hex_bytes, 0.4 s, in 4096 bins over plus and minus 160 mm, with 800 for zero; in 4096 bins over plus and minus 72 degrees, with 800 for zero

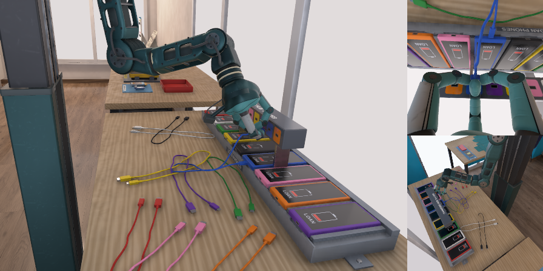R 161 268 736, 58 80 15, 15 -28 95, 8, tips 0 -15 137, 13 7 137, 7 -4 123. Base. Camera 412, 2 36 93, 100 -4 0

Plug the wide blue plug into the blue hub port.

7E1811814800800800FFF8008217E17DB7F47D18487D97B3800800800
